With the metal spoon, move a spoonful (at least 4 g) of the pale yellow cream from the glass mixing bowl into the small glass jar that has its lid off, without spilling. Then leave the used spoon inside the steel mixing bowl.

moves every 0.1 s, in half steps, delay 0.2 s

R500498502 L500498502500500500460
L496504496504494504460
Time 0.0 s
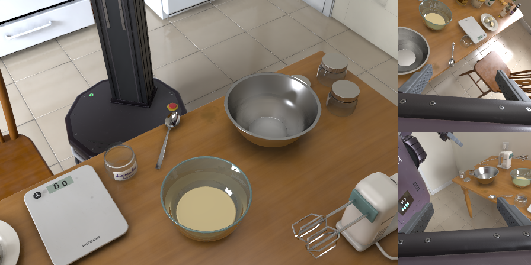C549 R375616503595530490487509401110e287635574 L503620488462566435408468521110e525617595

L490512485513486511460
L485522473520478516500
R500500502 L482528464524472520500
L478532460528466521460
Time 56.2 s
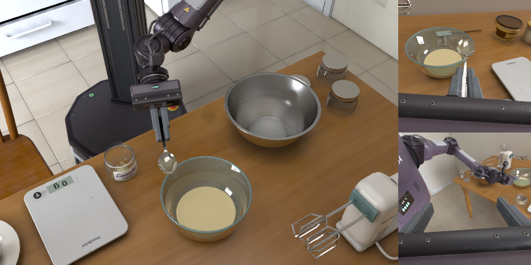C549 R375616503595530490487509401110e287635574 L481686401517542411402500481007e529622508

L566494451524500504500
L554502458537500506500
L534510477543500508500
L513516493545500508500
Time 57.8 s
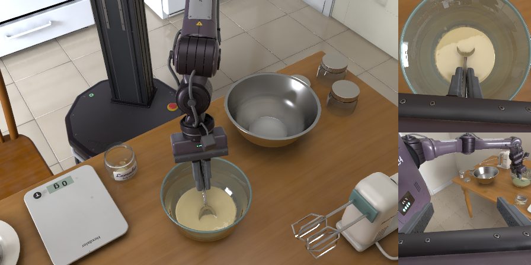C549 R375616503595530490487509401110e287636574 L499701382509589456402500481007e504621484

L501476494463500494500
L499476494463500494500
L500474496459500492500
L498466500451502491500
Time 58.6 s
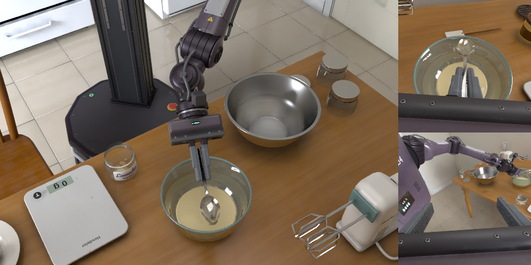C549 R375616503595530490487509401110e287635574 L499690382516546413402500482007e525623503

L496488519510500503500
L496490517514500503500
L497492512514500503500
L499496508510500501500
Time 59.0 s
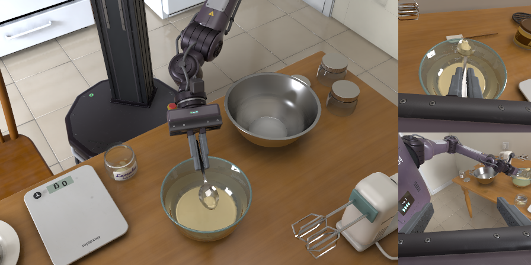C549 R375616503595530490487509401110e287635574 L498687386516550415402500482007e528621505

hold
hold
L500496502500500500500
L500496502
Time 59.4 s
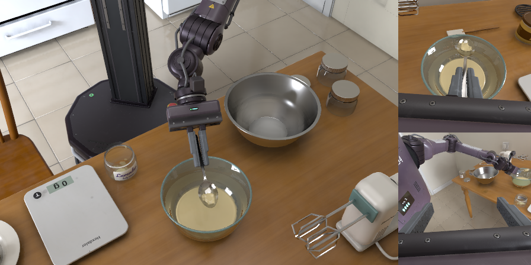C549 R375616503595530490487509401110e287635574 L498687387516554417402500482007e528620505

hold
hold
hold
hold
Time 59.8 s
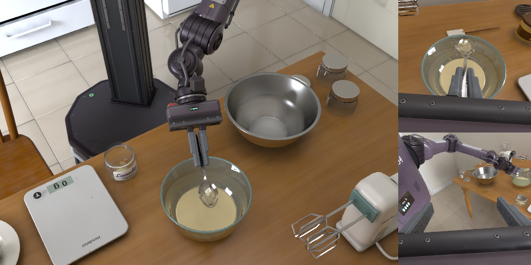C549 R375616503595530490487509401110e287635574 L498687387516554417402500482007e528620505

hold
hold
hold
hold
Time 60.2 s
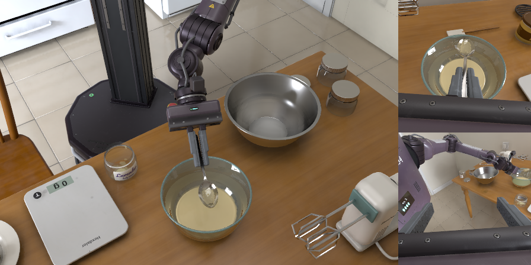C549 R375616503595530490487509401110e287635574 L498687387516554417402500482007e528620505

hold
hold
hold
hold
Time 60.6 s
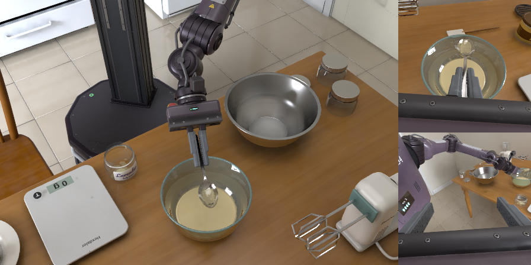C549 R375616503595530490487509401110e287635574 L498687387516554417402500482007e528620505

hold
hold
hold
hold
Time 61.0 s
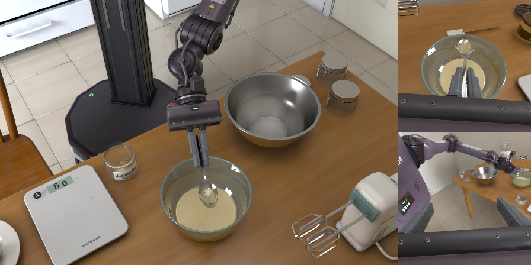C549 R375616503595530490487509401110e287635574 L498687387516554417402500482007e528620505

hold
hold
hold
hold
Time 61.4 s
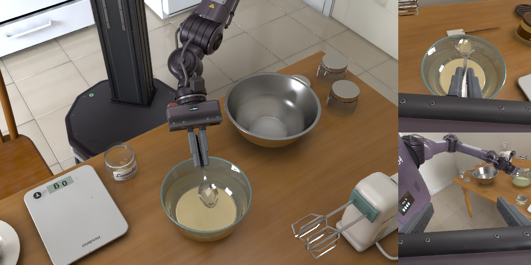C549 R375616503595530490487509401110e287635574 L498687387516554417402500482007e528620505

hold
hold
hold
hold
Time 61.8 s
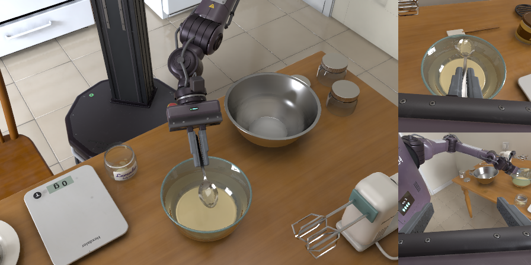C549 R375616503595530490487509401110e287635574 L498687387516554417402500482007e528620505

hold
hold
hold
hold
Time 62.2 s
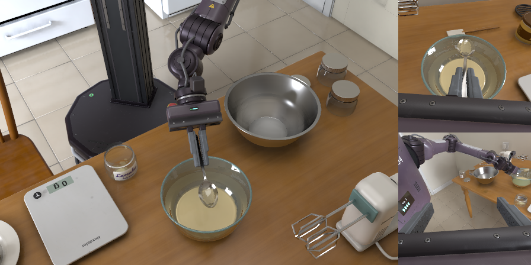C549 R375616503595530490487509401110e287635574 L498687387516554417402500482007e528620505

hold
hold
hold
hold
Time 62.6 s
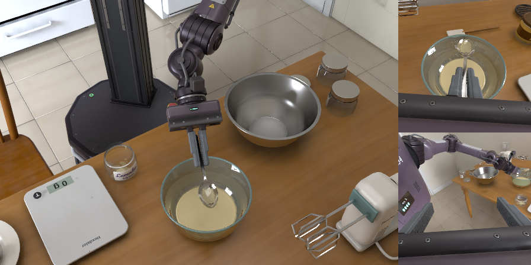C549 R375616503595530490487509401110e287635574 L498687387516554417402500482007e528620505

hold
hold
hold
hold
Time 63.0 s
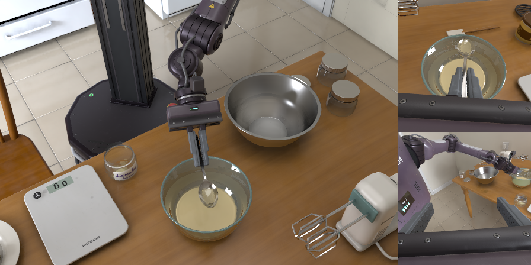C549 R375616503595530490487509401110e287635574 L498687387516554417402500482007e528620505

hold
hold
hold
hold
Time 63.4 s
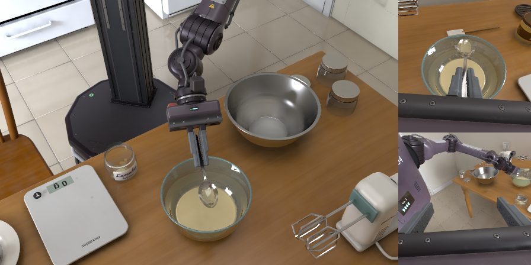C549 R375616503595530490487509401110e287635574 L498687387516554417402500482007e528620505

hold
hold
hold
hold
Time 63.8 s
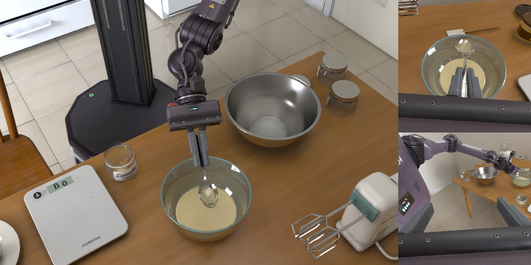C549 R375616503595530490487509401110e287635574 L498687387516554417402500482007e528620505

hold
hold
hold
hold
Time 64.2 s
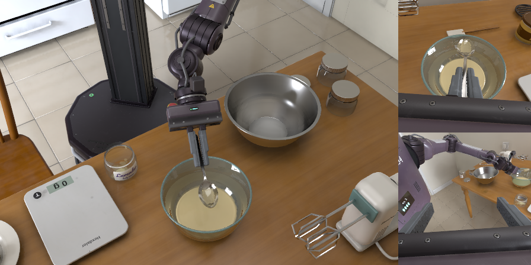C549 R375616503595530490487509401110e287635574 L498687387516554417402500482007e528620505

hold
hold
hold
hold
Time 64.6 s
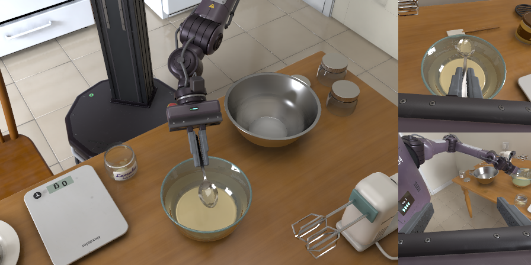C549 R375616503595530490487509401110e287635574 L498687387516554417402500482007e528620505

hold
hold
hold
hold
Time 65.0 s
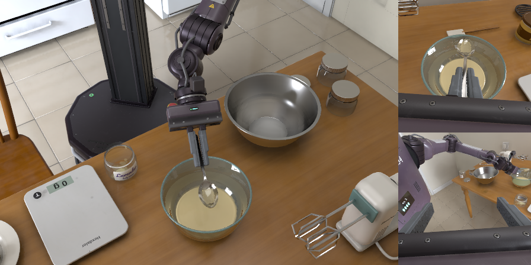C549 R375616503595530490487509401110e287635574 L498687387516554417402500482007e528620505

hold
hold
hold
hold
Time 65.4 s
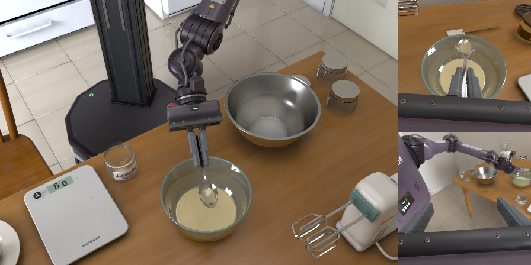C549 R375616503595530490487509401110e287635574 L498687387516554417402500482007e528620505

hold
L496498504496500500500
L493498507490500499500
L487496511486500497500
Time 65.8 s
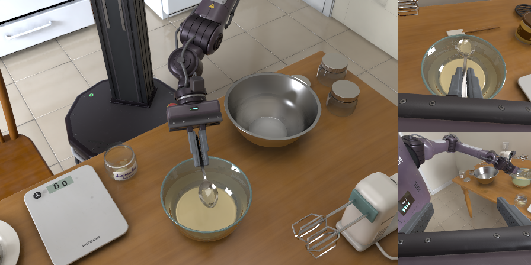C549 R375616503595530490487509401110e287635574 L498687387515554417402500482007e528620505

L480496518481500496500
L461498534480500496500
L440498548478500496500
L426502560483500496500
